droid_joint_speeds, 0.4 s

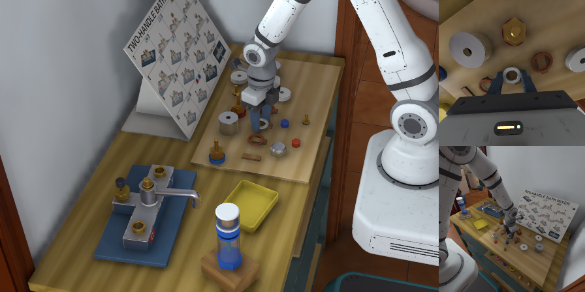R joints 17 26 127 0 26 4, 453 -120 27, 0 0 -100, -35 -94 0, 38. Torso joints 492. Camera 106 1329 1230, 23 -72 -65, -96 -28 -3

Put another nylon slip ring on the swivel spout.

[-0.16, -0.26, -0.09, 0.00, 0.36, 0.16, 0.75, 0.000]
